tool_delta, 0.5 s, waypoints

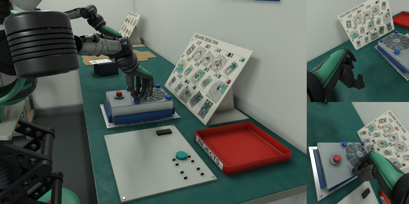R -55 340 790, 0 100 1, 51 -1 86, 0, tips 15 43 122, 21 54 123, 4 55 124, -12 58 122, -27 60 110. L -173 262 1101, 7 95 -30, -98 0 -22, 31, tips 16 -15 107, 16 -78 107, 6 -43 74, -10 -40 66, -22 -39 59. Base. Camera 433, 1 42 91, 100 -2 0

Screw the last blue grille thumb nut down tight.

R501500513502501602514t500489503i500508503m500504502r500500500l500500500 L500499501500500500499t499500500i500500500m500500500r500500500l500500500 B500500500
